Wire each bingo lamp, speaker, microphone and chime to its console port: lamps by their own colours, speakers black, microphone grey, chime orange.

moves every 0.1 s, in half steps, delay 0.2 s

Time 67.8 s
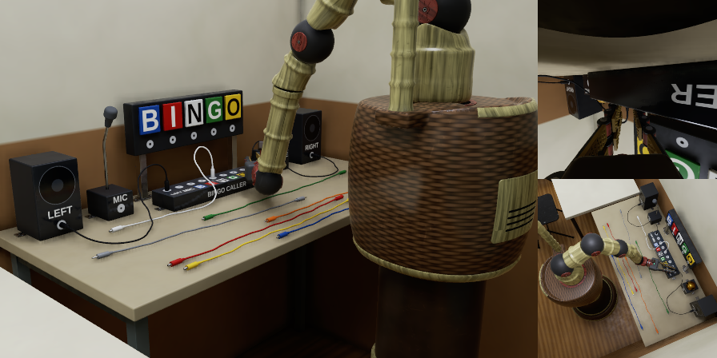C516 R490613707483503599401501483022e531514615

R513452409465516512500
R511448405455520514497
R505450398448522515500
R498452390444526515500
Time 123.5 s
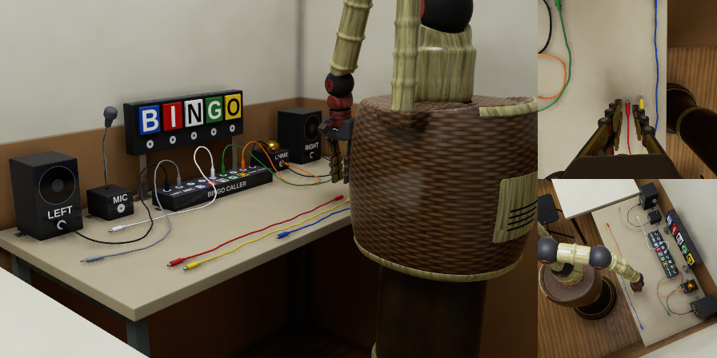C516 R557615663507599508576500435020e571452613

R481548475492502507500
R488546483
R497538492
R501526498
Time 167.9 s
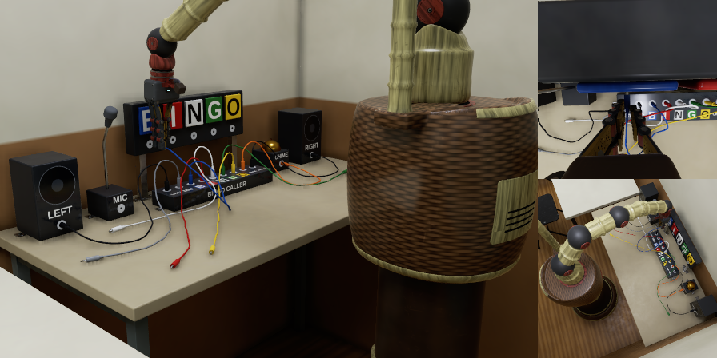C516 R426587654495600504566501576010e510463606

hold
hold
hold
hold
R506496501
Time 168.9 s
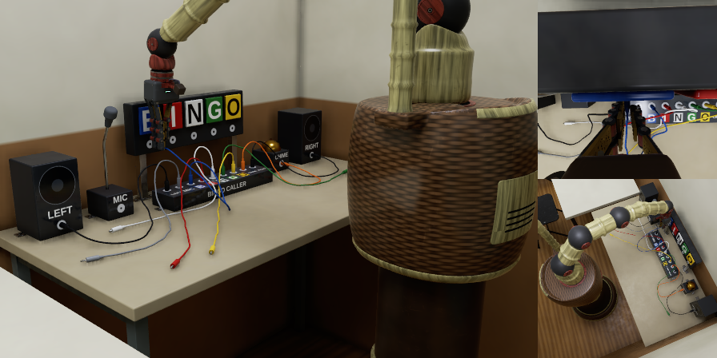C516 R426587655494600504566501575010e510464607

R496494507
R494494508
R494494508
R495496506
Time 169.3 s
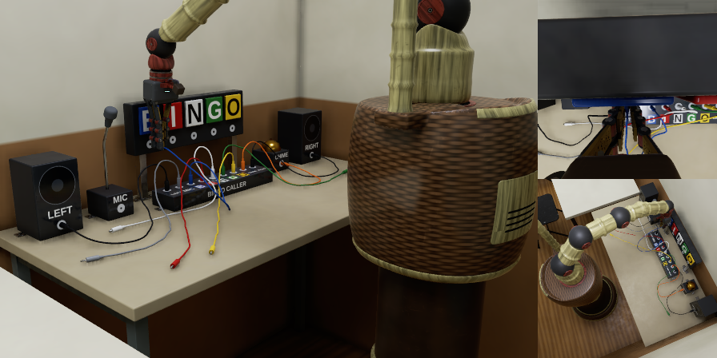C516 R425587656494600504566501575010e509465607

R497496505
hold
hold
R502494501502500501500
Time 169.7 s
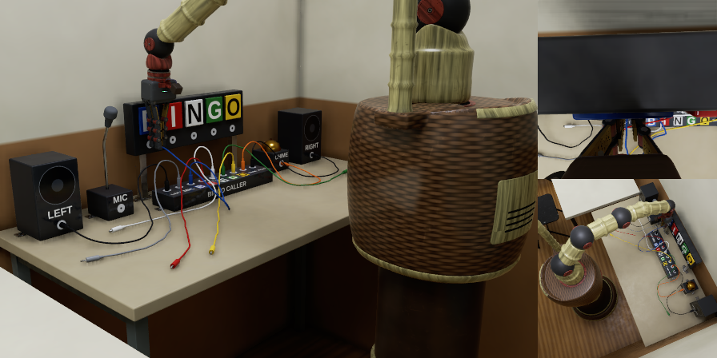C516 R423587657494600504566501575010e508467608

hold
hold
R498494504505500498500
R496492505509500495500
R491492509512500495500
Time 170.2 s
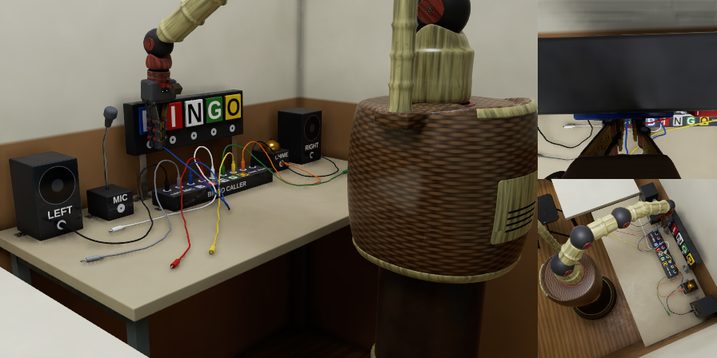C516 R423587657494600504566500575010e508467608

R487490514512500495500
R488490516511500496500
R487490518511500501500
R490490515511500501500
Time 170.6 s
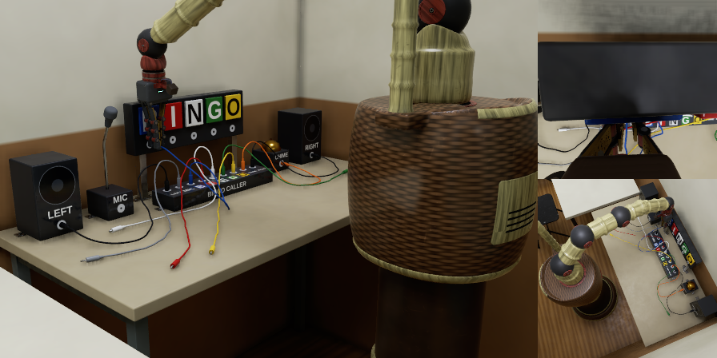C516 R422587658499599510565492575010e505469607

R494488513509500500500
hold
R494488513505500503500
hold
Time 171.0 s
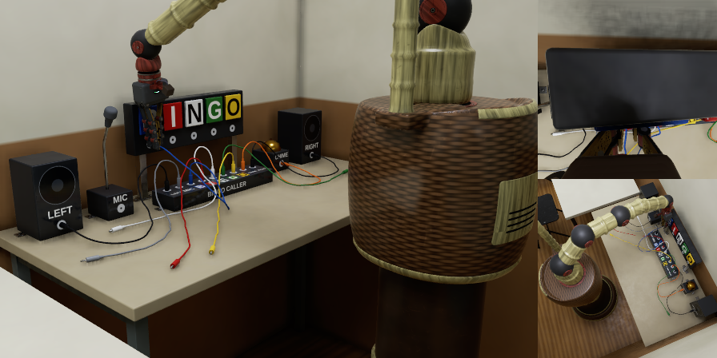C516 R421587658503599515565487575010e504471606

hold
R496492507504502502500
R501494503502502501500
R503496499500502500500
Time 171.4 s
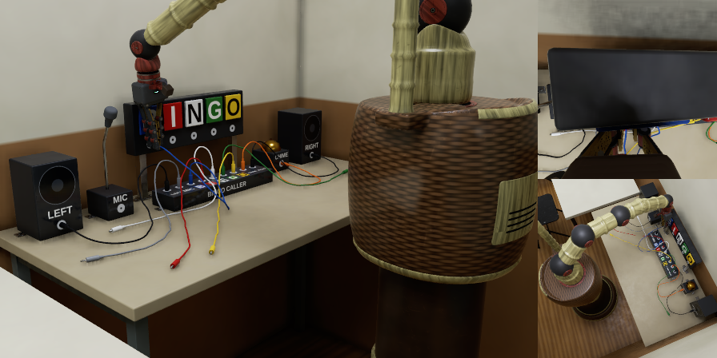C516 R421587658503599515565486575010e503471605

R506496496498500499500
R506498496
hold
hold
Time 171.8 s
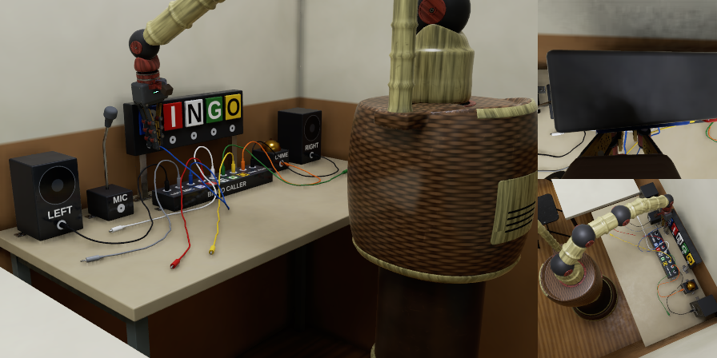C516 R421587658504599515565486575010e503471605

R506498496500502500510
hold
hold
hold
hold
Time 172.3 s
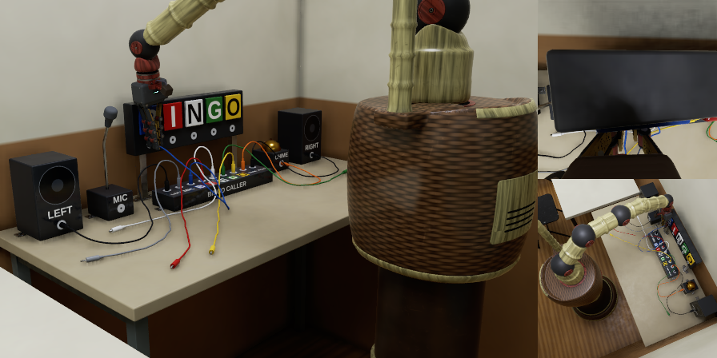C516 R421587658504599515565486574010e504470605

hold
hold
hold
R505488498500498500500
R509478491500496500500
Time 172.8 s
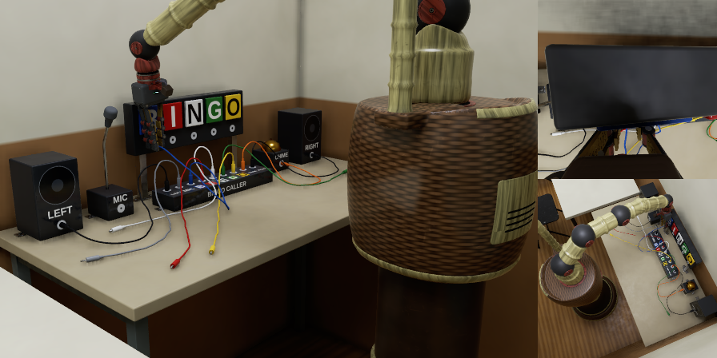C516 R421587658504599515565486574020e504471605

R520466477500488500500e510482489
R534458461498478499500e521460479
R554456439496462500500
R565458425495448502500
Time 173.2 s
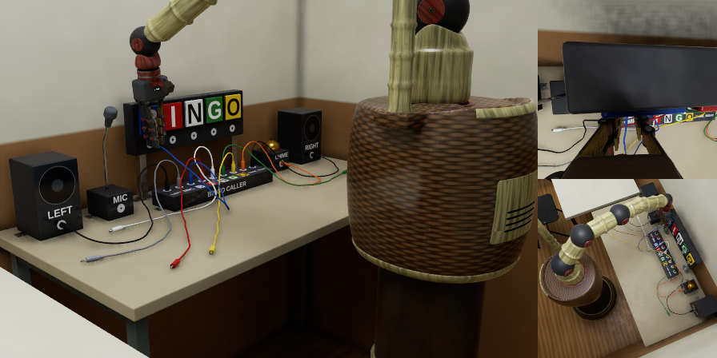C516 R423584656503599515562486577020e505466603

R577482406494434499500
R574500394492426498500
R566520383492422498500
R557536379491420500500
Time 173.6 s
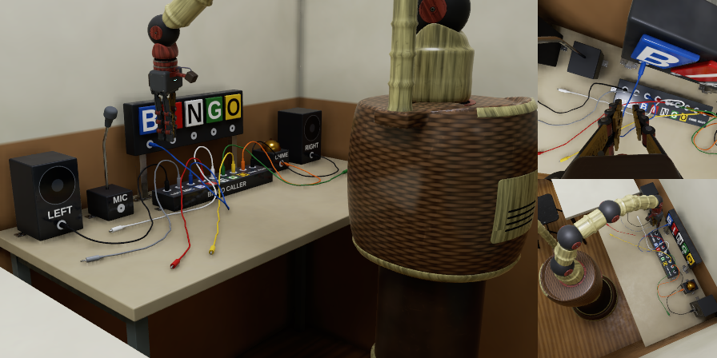C516 R435578641498599512532489594020e516449595

R551546376491420500500
R548548374491422500500
R549548372491422500500
R549548372491420500500
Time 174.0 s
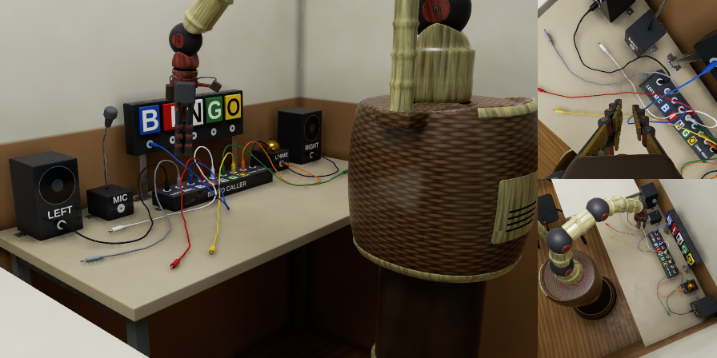C516 R447584616493600505476494597020e523441586

R549548372491420500500
R548550374491420500500
R546556378491422500500
R545560384490424502500
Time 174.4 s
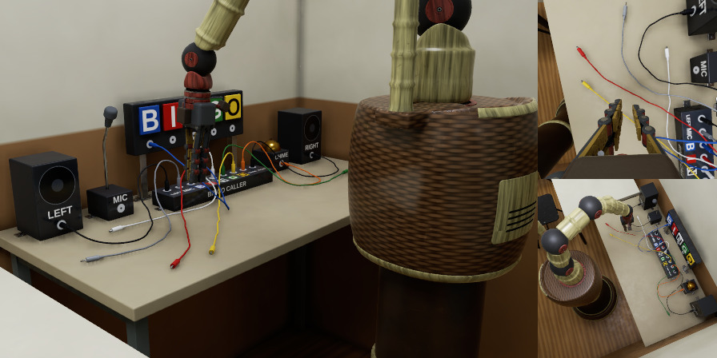C516 R457595589493600495427498568020e524442577

R537558400490432502500e475542465
R530552419493442501500
R520540445496458500500
R516528468496474500500
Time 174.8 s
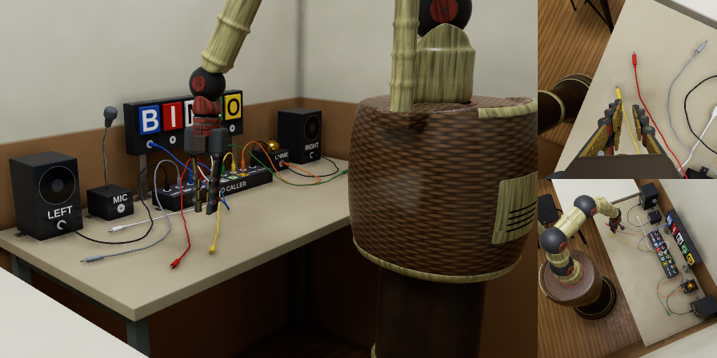C516 R466607566497599487402500522020e522448569

R507512486
R506502496497496501500
hold
R500496500
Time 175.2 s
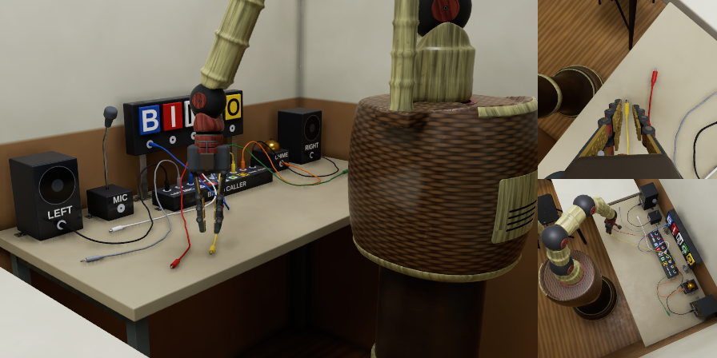C516 R469614558501599485400501500020e520453565

hold
hold
R501496498
R501496498
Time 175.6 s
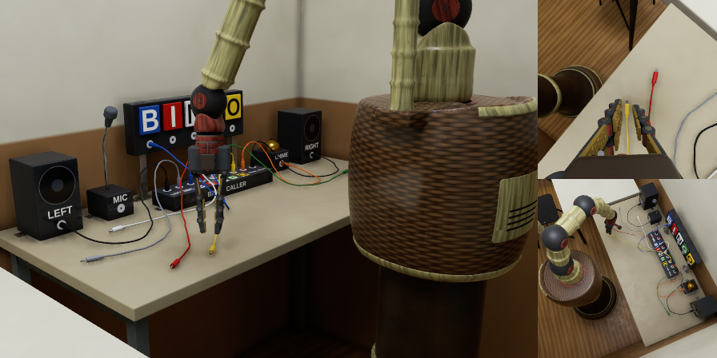C516 R469614558500599484400500499020e520454565

hold
hold
R504508511504504500500
R505522522506508501500
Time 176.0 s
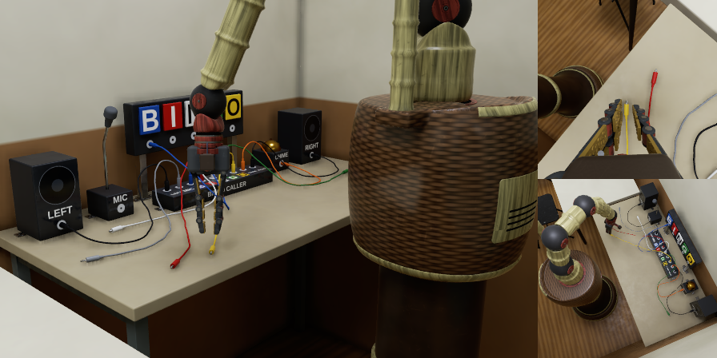C516 R469614558500599484400500500020e520454565

R507536532509510500500
R507544532509510500500
R506544521507508499500
R505538507
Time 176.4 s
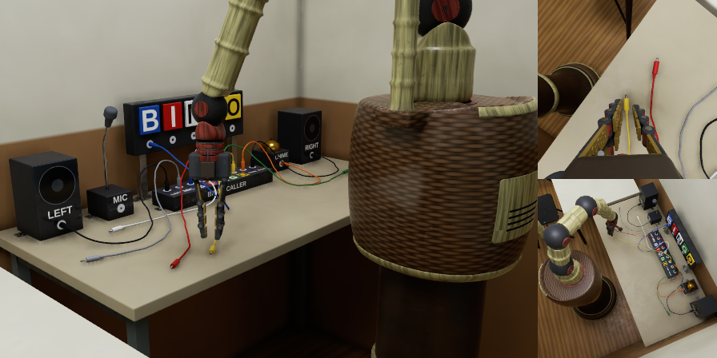C516 R469620563500599489400501505020e518457566

R502526501
R503516499
R503510499501500503479
hold
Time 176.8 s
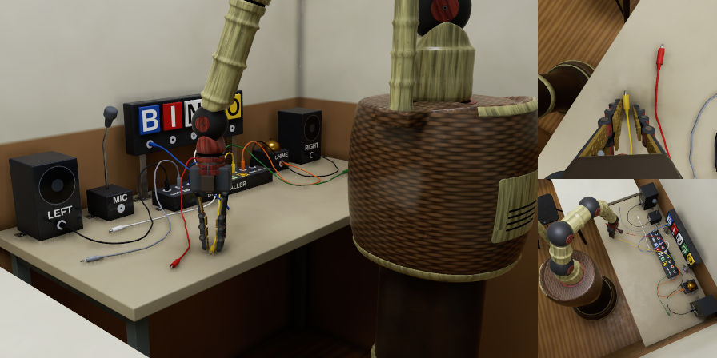C516 R470627564501600491400501508021e514463567

hold
hold
hold
hold
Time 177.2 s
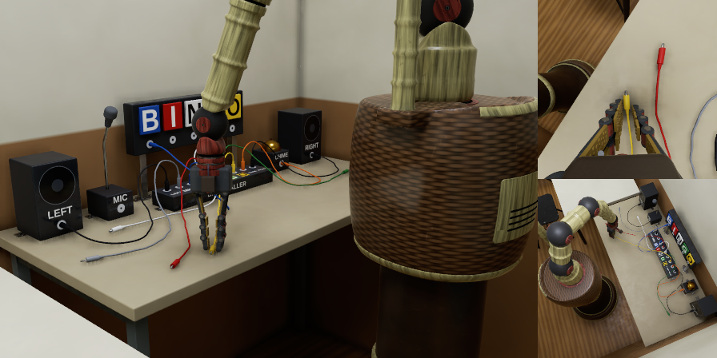C516 R470627564501600492400502508016e514463566

hold
hold
hold
hold
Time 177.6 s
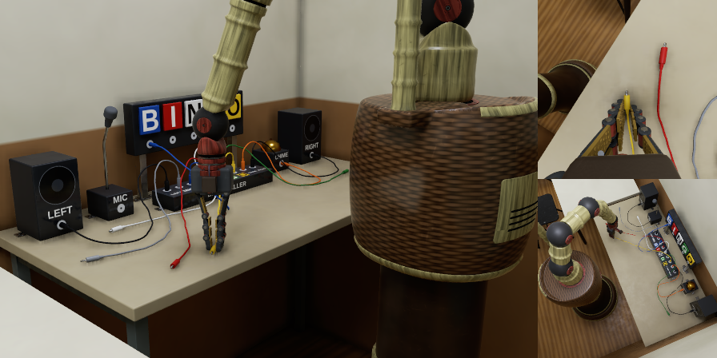C516 R471627564501600492400502508011e513464566

R496498500
R495488502
R502468505
R508446515499506502500
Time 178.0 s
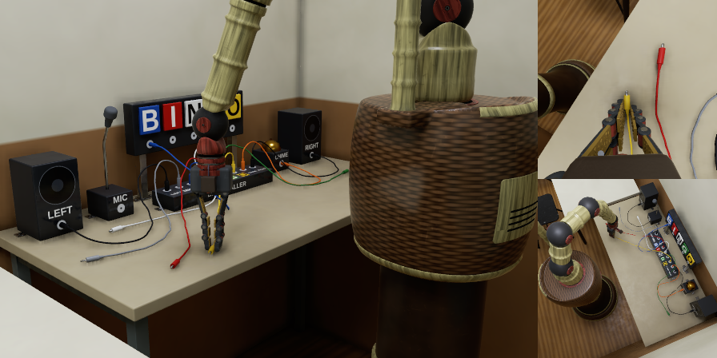C516 R469627564500600492400501508010e514463567

R514434536500516500500
R519434558499526497500
R521440586499536497500
R522448606501546498500
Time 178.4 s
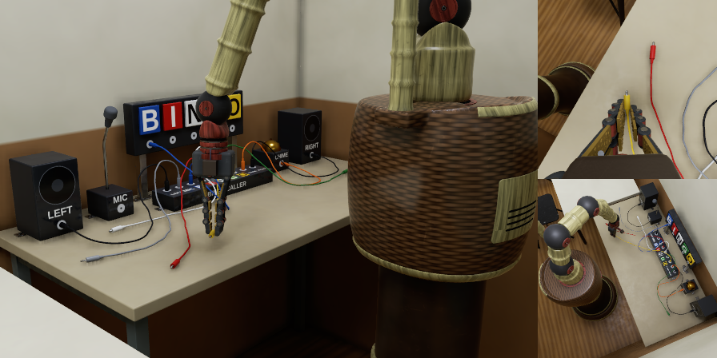C516 R471617570499600491401500515010e518456569

R526454620501552498500
R529456623501554498500
R530456626501554498500
R530454626501554498500
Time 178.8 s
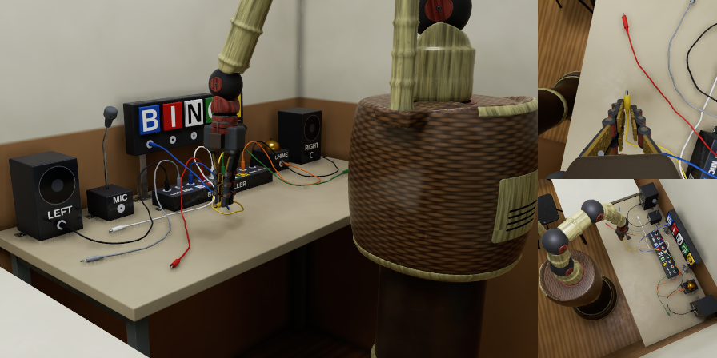C516 R475607592496600491412501547010e525447580

R530454626502556496500
R529456628504556497500
R529456628504556497500
R529456628501556498500
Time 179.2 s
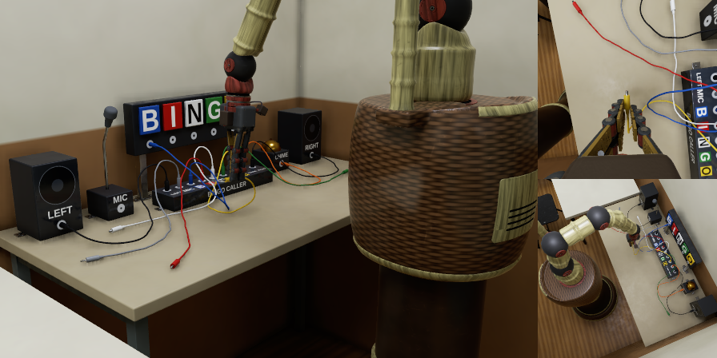C516 R481598618494600493436502577010e533441593

R531456628501554498500
R531456628501554498500
R529456628501556498500
R527458627501556498500
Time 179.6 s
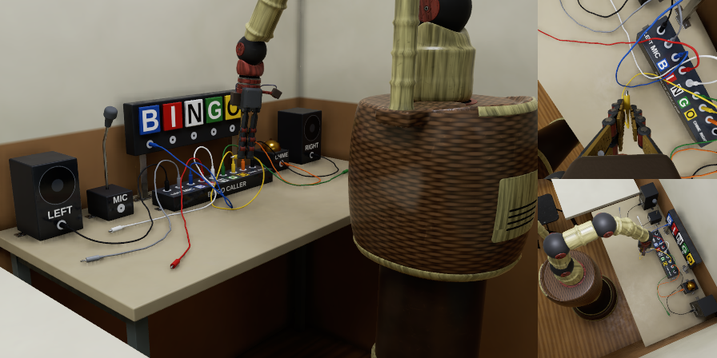C516 R486590644492600495471502596010e539437604

R522464629501556498500
R515472630501556498500
R507484632503554499500
R499496631503554499500
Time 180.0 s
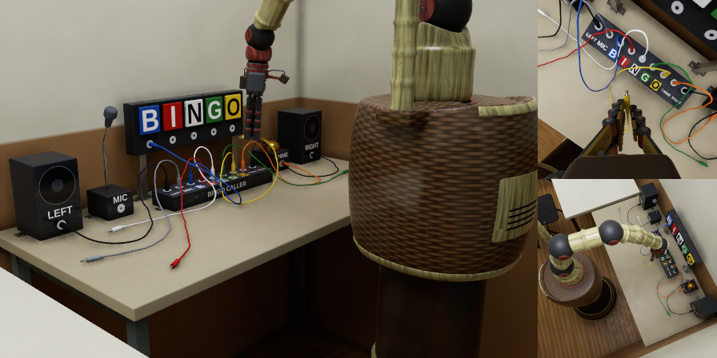C516 R491582671492600498511503599010e544437615

R493506628503554499500
R486510624503550499500
R477514611503542499500
R474516594503532499500
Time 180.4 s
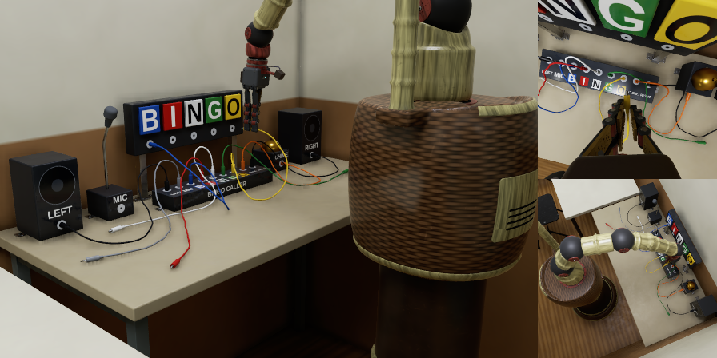C516 R490582695493600500544503590010e543445628

R472514566502520501500
R474510545502512501500
R479506525e483552516
R488502512
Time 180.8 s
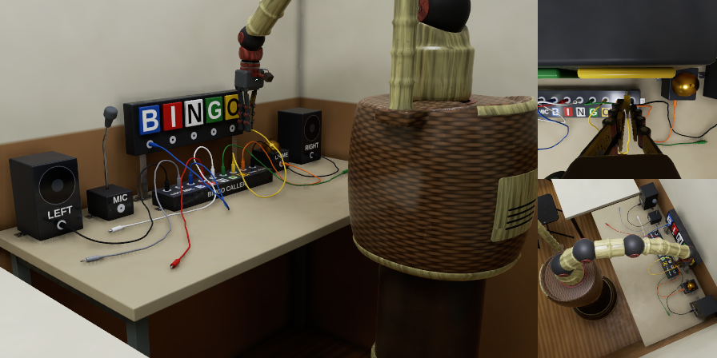C516 R484586716494600502565502576010e539459639

R495500502
hold
hold
hold
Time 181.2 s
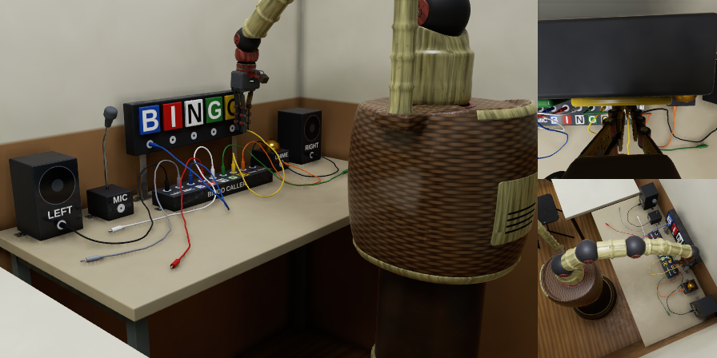C516 R482587719494600503566502575010e538464641

hold
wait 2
R499496502
R494496504
R490496506
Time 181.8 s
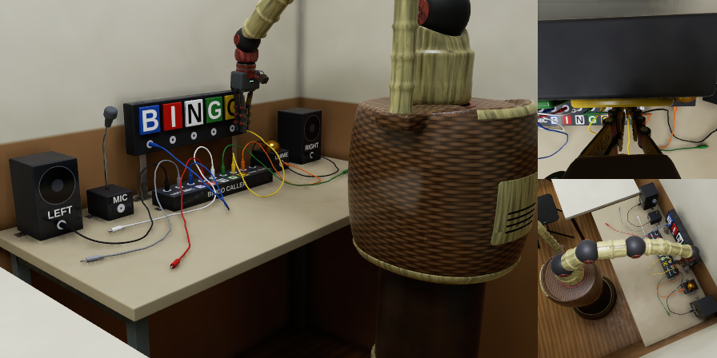C516 R481587719494600503566502576010e537464641

R489496508502500501500
R489494508505500498500
R491496505509500495500
R486492506512500495500
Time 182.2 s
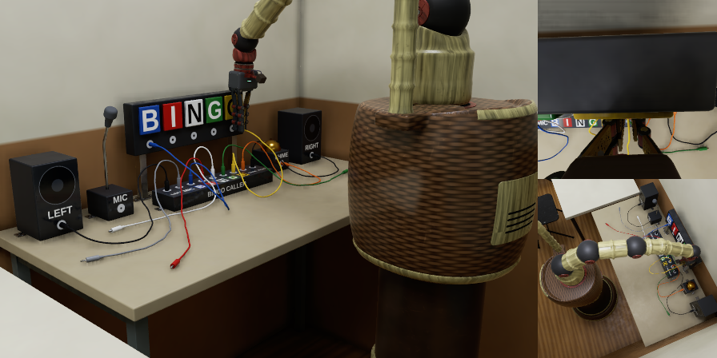C516 R479587721494600503566502575010e536466642

R482490509513500495500
R481490511512500497500
R481488511511498501500
R485488508509498500500
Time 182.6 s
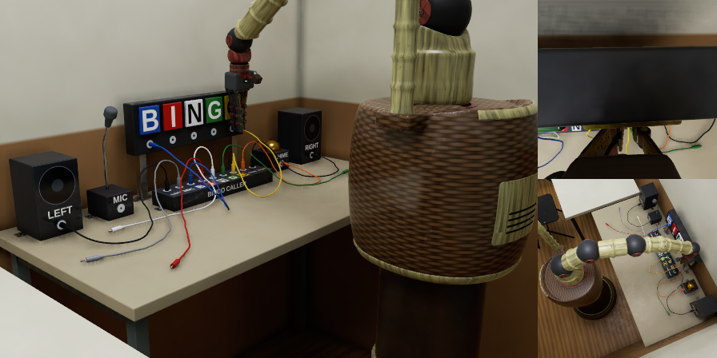C516 R478587721499600509566494575010e534467640

R485488508509498500500
hold
hold
R493490505504500502500
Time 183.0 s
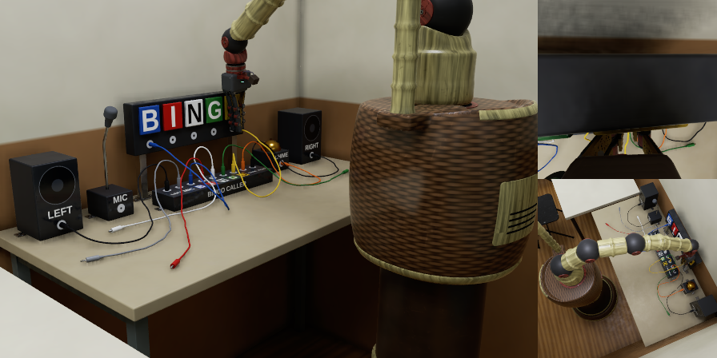C516 R477587722503599513565488575010e532468639

R499492502
R503494499502500501500
R504496497500500500500
R504496497
